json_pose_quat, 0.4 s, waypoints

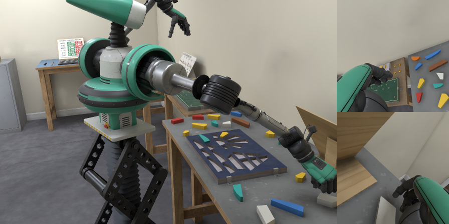R 391 -675 893, 29 -1 -96, 3 -100 2, 47, tips 15 4 125, 15 89 126, 6 43 74, -10 40 66, -21 39 60. L 456 195 1358, 0 0 -100, -100 0 0, 96, tips 15 12 123, 21 -106 124, 4 -106 125, -13 -107 122, -28 -104 102. Base. Camera -585 -1166 1522, 54 78 -32, 81 -58 -5
{"right": {"position": [0.391, -0.675, 0.893], "rotation": [0.007, 0.989, 0.018, 0.144], "gripper": 0.047, "thumb": [0.015, 0.004, 0.125], "index": [0.015, 0.089, 0.126], "middle": [0.006, 0.043, 0.074], "ring": [-0.010, 0.040, 0.066], "little": [-0.021, 0.039, 0.060]}, "left": {"position": [0.456, 0.195, 1.358], "rotation": [0.001, 0.708, -0.707, 0.000], "gripper": 0.096, "thumb": [0.015, 0.012, 0.123], "index": [0.021, -0.106, 0.124], "middle": [0.004, -0.106, 0.125], "ring": [-0.013, -0.107, 0.122], "little": [-0.028, -0.104, 0.102]}, "base": [0.000, 0.000, 0.000]}

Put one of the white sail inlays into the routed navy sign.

{"right": {"position": [0.391, -0.676, 0.873], "gripper": 0.043, "thumb": [0.015, 0.007, 0.125], "index": [0.015, 0.086, 0.126], "middle": [0.006, 0.043, 0.073], "ring": [-0.010, 0.040, 0.065], "little": [-0.021, 0.039, 0.059]}}
